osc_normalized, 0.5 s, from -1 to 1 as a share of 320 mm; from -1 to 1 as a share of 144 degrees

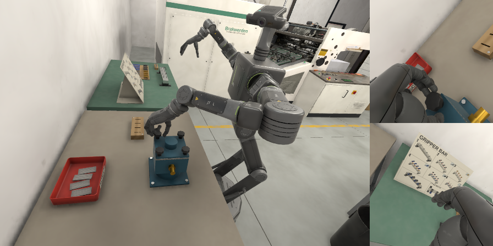R 331 -385 366, 0 0 -100, 100 0 0, 96, tips 15 -12 123, 21 106 124, 4 106 125, -13 107 122, -28 104 102. L 440 339 182, 0 0 -100, -100 5 0, 36, tips 15 -21 124, 24 -72 126, 6 -72 125, -10 -40 66, -21 -39 60. Base. Camera 373 945 641, -5 -84 -54, -99 -2 13

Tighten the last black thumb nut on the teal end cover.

[0.000, 0.000, 0.000, 0.000, 0.000, 0.000, -1.00, 0.000, 0.000, 0.000, 0.000, 0.000, 0.000, 0.000, 0.000, 0.000, 0.000, 0.000, 0.000, 0.000, 0.000, 0.000, 0.004, 0.000, 0.001, -0.002, -0.001, 0.379, 0.26, 0.000, 0.000, 0.000, 0.000, 0.000, 0.000, 0.000, 0.000, 0.000, 0.000, 0.000, 0.000, 0.000, 0.000, 0.000, 0.000, 0.000, 0.000]
